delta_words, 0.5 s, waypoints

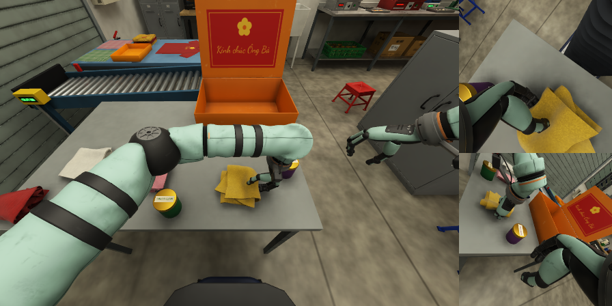R 342 315 250, 0 100 0, -71 1 71, 30, tips 13 18 104, 18 61 105, 4 61 105. L 77 439 233, -74 68 4, -68 -74 4, 28, tips 13 -19 104, 17 -60 105, 4 -60 105. Base. Head 0 36. Camera 475, 0 77 64, 100 0 0

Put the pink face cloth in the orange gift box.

R right 0 open 16t500492500i500508500m500508500 L right 32 up 8 near 3 tipright 8 close 1t500500500i500500500m500500500
